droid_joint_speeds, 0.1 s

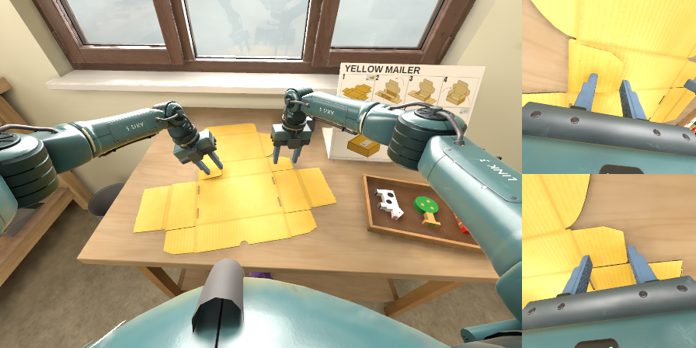R joints 80 18 -92 46 -88 77 -154, 612 -163 788, 0 10 -100, 3 -99 -10, 55. L joints 82 15 -102 48 -66 63 -152, 604 71 787, 1 -37 -93, 2 -93 37, 35. Torso joints 328. Base. Head -8 46. Camera 107 -12 1257, 69 -10 -72, -14 -99 0

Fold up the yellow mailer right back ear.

[-0.08, -0.04, -0.01, -0.10, -0.01, -0.07, -0.07, 0.50, 0.00, 0.00, 0.00, 0.00, 0.00, 0.00, 0.00, 0.67, 0.000, 0.000, 0.000, 0.00, 0.00, 0.00]
